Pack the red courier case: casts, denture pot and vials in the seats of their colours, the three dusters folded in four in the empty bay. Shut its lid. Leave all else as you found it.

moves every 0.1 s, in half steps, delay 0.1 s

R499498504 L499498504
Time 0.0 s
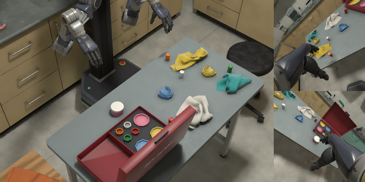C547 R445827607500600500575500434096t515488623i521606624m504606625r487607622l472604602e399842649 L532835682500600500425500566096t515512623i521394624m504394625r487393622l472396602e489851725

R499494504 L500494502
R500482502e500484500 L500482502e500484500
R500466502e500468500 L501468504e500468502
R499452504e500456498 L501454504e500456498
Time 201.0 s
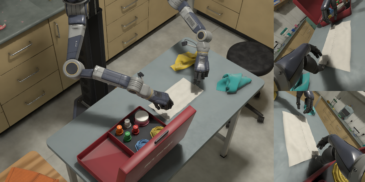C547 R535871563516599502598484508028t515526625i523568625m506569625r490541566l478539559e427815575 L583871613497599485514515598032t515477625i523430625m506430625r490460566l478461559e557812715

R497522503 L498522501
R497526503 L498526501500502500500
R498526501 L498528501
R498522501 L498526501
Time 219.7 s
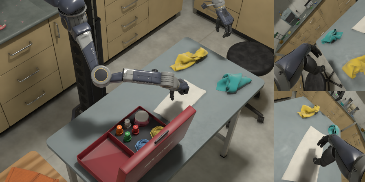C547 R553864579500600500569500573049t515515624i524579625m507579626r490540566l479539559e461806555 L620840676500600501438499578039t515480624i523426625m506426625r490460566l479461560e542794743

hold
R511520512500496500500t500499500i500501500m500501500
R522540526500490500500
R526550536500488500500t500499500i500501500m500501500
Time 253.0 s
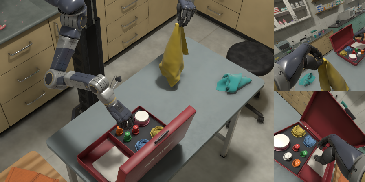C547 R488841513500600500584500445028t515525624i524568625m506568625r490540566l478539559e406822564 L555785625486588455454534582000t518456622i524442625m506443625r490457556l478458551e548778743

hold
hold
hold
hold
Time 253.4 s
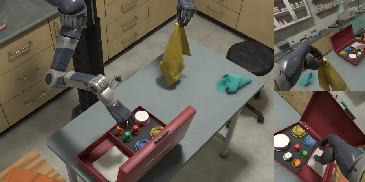C547 R488841513500600500584500445028t515525624i524568625m506568625r490540566l478539559e406822564 L555785625486588455454534582000t518456622i524442625m506443625r490457556l478458551e548778743

hold
hold
hold
hold
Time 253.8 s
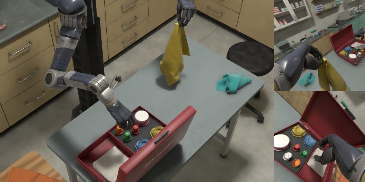C547 R488841513500600500584500445028t515525624i524568625m506568625r490540566l478539559e406822564 L555785625486588455454534582000t518456622i524442625m506443625r490457556l478458551e548778743

hold
hold
hold
hold
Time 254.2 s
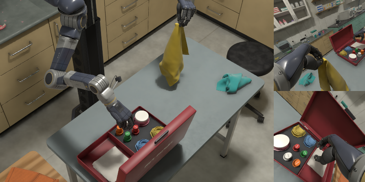C547 R488841513500600500584500445028t515525624i524568625m506568625r490540566l478539559e406822564 L555785625486588455454534582000t518456622i524442625m506443625r490457556l478458551e548778743

hold
hold
hold
hold
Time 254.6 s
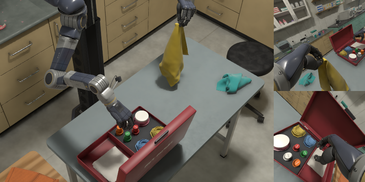C547 R488841513500600500584500445028t515525624i524568625m506568625r490540566l478539559e406822564 L555785625486588455454534582000t518456622i524442625m506443625r490457556l478458551e548778743

hold
hold
hold
hold
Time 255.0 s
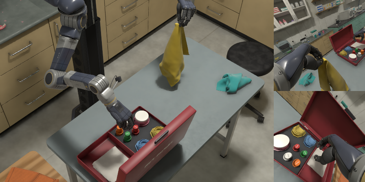C547 R488841513500600500584500445028t515525624i524568625m506568625r490540566l478539559e406822564 L555785625486588455454534582000t518456622i524442625m506443625r490457556l478458551e548778743

hold
hold
hold
hold
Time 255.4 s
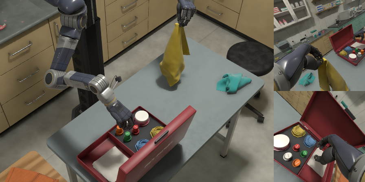C547 R488841513500600500584500445028t515525624i524568625m506568625r490540566l478539559e406822564 L555785625486588455454534582000t518456622i524442625m506443625r490457556l478458551e548778743

hold
hold
hold
hold
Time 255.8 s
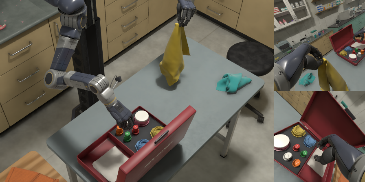C547 R488841513500600500584500445028t515525624i524568625m506568625r490540566l478539559e406822564 L555785625486588455454534582000t518456622i524442625m506443625r490457556l478458551e548778743

hold
hold
hold
hold
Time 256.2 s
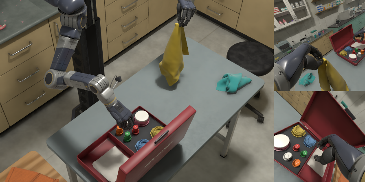C547 R488841513500600500584500445028t515525624i524568625m506568625r490540566l478539559e406822564 L555785625486588455454534582000t518456622i524442625m506443625r490457556l478458551e548778743

hold
hold
hold
hold
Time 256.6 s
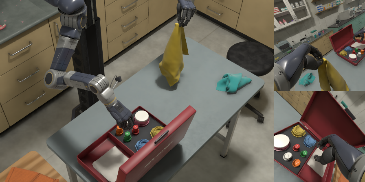C547 R488841513500600500584500445028t515525624i524568625m506568625r490540566l478539559e406822564 L555785625486588455454534582000t518456622i524442625m506443625r490457556l478458551e548778743

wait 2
L496498501499512498500
L494498502500524497500
L494498502500528497500e511516482
L493496501502528499500
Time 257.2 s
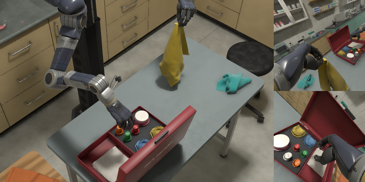C547 R488841513500600500584500445028t515525624i524568625m506568625r490540566l478539559e406822564 L554785626483588457462535586000t518456622i524442625m506443625r490457556l478458551e548781742

L490496504502528499500
L488498505500530497500
L487498503500530497500
L487496503500528497500
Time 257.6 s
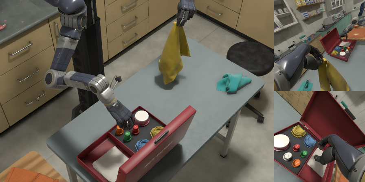C547 R488841513500600500584500445028t515525624i524568625m506568625r490540566l478539559e406822564 L552785626475589462483534592000t518456622i524442625m506443625r490457556l478458551e551785738

L487496503502528499500e518500478
L487498503503528497500
L487498503502528496500
L487496503500528497500
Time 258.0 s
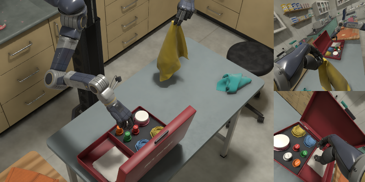C547 R488841513500600500584500445028t515525624i524568625m506568625r490540566l478539559e406823564 L549784627469590469504533594000t518456622i524442625m506443625r490457556l478458551e555786733

L489496502502528499500
L487498501502528499500
L486498502500526497500e517494474
L487496503500526497500e516490478
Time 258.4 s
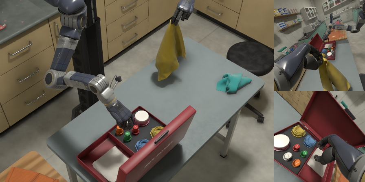C547 R488841513500600500584500445028t515525624i524568625m506568625r490540566l478539559e406823564 L547784627465591477524533591000t518456622i524442625m506444625r490457556l478458551e559786726

L490496504499526498500
L489498502499524498500
L487498503499524498500
L487496503500524497500
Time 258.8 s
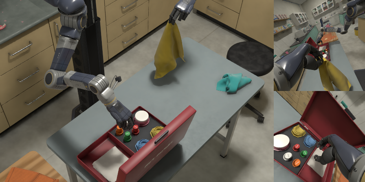C547 R488841513500600500584500445028t515525624i524568625m506568625r490540566l478539559e406823564 L545783628463591483542533585000t518456622i524442625m506444625r490457556l478458551e562785721

L487496503500524497500
L487498503499526498500
L489498502499526498500
L489498502500524497500e513488472
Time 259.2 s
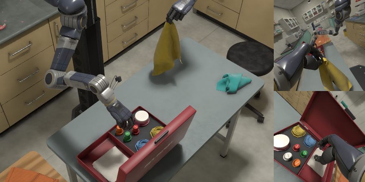C547 R488841513500600500584500445028t515525624i524568625m506568625r490540566l478539559e406823564 L542783628462592490558533575000t518456622i524442625m506444625r490457556l478458551e565785715

L489498502500524497500e512488474
L489498502499524498500e510492472
L490496504499526498500
L491498502500526497500
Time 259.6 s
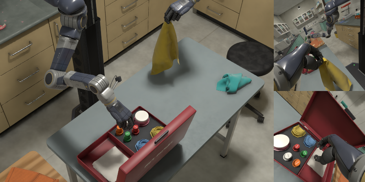C547 R488841513500600500584500445028t515525624i524568625m506568625r490540566l478539559e406822564 L540783629462592496571532562000t518456622i524442625m506444625r490457556l478458551e567783709

L491498502500524497500t500486494
L493498501499522498500
L496498501499514498500
hold
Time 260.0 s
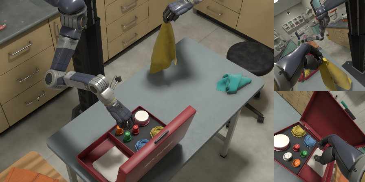C547 R488841513500600500584500445028t515525624i524568625m506568625r490540566l478539559e406823564 L539782629463593503582531548000t518456622i524442625m506444625r490457556l478458551e569782702

hold
hold
hold
hold
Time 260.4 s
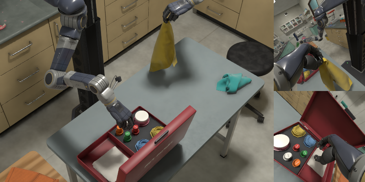C547 R488841513500600500584500445028t515525624i524568625m506568625r490540566l478539559e406823564 L539782629464593504583531546000t518456622i524442625m506444625r490457556l478458551e569781701

hold
hold
hold
hold
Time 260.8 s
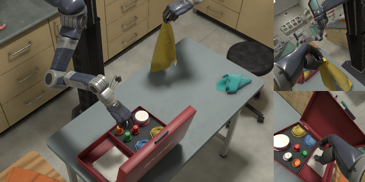C547 R488841513500600500584500445028t515525624i524568625m506568625r490540566l478539559e406823564 L539782629463593504583531546000t518456622i524442625m506444625r490457556l478458551e569781701

hold
hold
hold
hold
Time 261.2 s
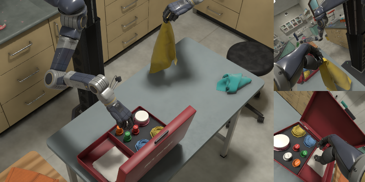C547 R488841513500600500584500445028t515525624i524568625m506568625r490540566l478539559e406823564 L539782629463593504583531546000t518456622i524442625m506444625r490457556l478458551e569781701

hold
hold
hold
hold
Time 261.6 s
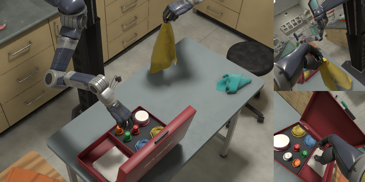C547 R488841513500600500584500445028t515525624i524568625m506568625r490540566l478539559e406823564 L539782629463593504583531546000t518456622i524442625m506444625r490457556l478458551e569781701

hold
hold
hold
hold
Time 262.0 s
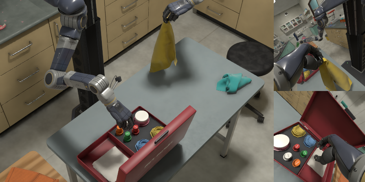C547 R488841513500600500584500445028t515525624i524568625m506568625r490540566l478539559e406823564 L539782629463593504583531546000t518456622i524442625m506444625r490457556l478458551e569781701

hold
hold
hold
hold
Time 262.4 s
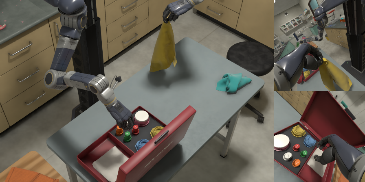C547 R488841513500600500584500445028t515525624i524568625m506568625r490540566l478539559e406823564 L539782629463593504583531546000t518456622i524442625m506444625r490457556l478458551e569781701

hold
hold
hold
hold
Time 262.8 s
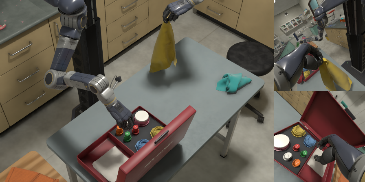C547 R488841513500600500584500445028t515525624i524568625m506568625r490540566l478539559e406823564 L539782629463593504583531546000t518456622i524442625m506444625r490457556l478458551e569781701

hold
hold
hold
hold
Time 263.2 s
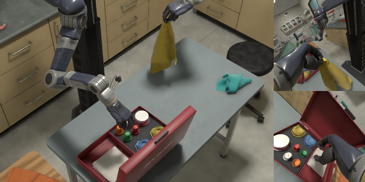C547 R488841513500600500584500445028t515525624i524568625m506568625r490540566l478539559e406823564 L539782629463593504583531546000t518456622i524442625m506444625r490457556l478458551e569781701

hold
hold
hold
hold
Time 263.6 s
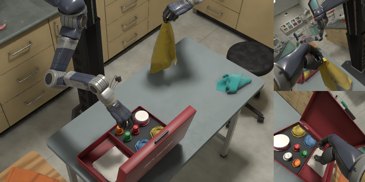C547 R488841513500600500584500445028t515525624i524568625m506568625r490540566l478539559e406823564 L539782629463593504583531546000t518456622i524442625m506444625r490457556l478458551e569781701

hold
hold
hold
hold
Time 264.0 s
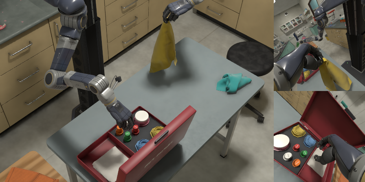C547 R488841513500600500584500445028t515525624i524568625m506568625r490540566l478539559e406823564 L539782629463593504583531546000t518456622i524442625m506444625r490457556l478458551e569781701

hold
hold
hold
hold
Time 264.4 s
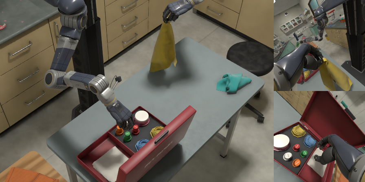C547 R488841513500600500584500445028t515525624i524568625m506568625r490540566l478539559e406823564 L539782629463593504583531546000t518456622i524442625m506444625r490457556l478458551e569781701

hold
R508496515509498495500t500499500i500501500m500501500
R518492527518494490500t500498500i500502500m500502500
R527492540521494487500
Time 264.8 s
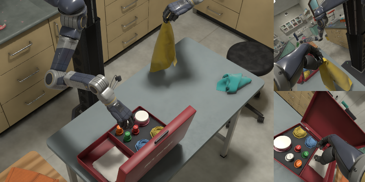C547 R490841515503600505584500446029t515525624i524569625m506569625r490540566l478539559e406823564 L539782629463593504583531546000t518456622i524442625m506444625r490457556l478458551e569781701

R535490549522496486500t500498500
R542488559523494487500t500499500i500501500m500501500e514504498
R546488564523494487500t500499500i500501500m500502500e517504498
R548488567522494486500t500499500i500501500m500501500e520508504
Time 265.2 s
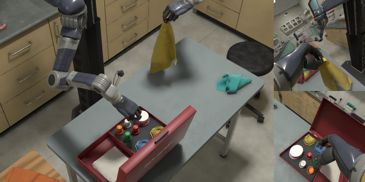C547 R498838527512597522587501450033t515523624i524570626m506571625r490540566l478539559e409824564 L539782629463593504583531546000t518456622i524442625m506444625r490457556l478458551e569781701

R548488570522494486500t500498500i500502500m500501500
R547492568522496489500m500501500
R545496567523496487500i500501500
R546498564525494486500
